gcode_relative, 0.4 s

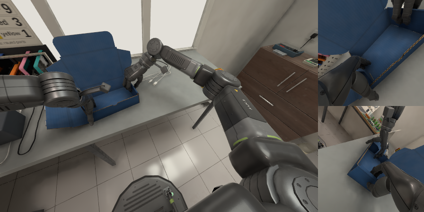R 606 -108 48, 11 15 -98, -20 97 12, 4, tips 16 41 121, 24 60 125, 6 60 124, -10 43 56, -22 42 51. L 525 93 26, -17 4 -99, -99 -2 16, 96, tips 6 5 123, 21 -103 125, 2 -109 124, -11 -100 123, -28 -103 103. Base. Head -24 40. Camera 186 -35 445, 53 -31 -79, -40 -91 9

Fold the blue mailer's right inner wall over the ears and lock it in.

T1 G91 G1 X0.4 Y-1.4 Z1.1 A3.7 B0.4 C0.3 S0.0
T1 M100 (thumb) -0.9 -0.3 1.1
T1 M100 (index) -0.3 -1.0 -0.7
T1 M100 (middle) -0.4 -2.0 -2.2
T2 G91 G1 X0.0 Y0.0 Z0.0 A0.0 B0.0 C0.0 S93.4
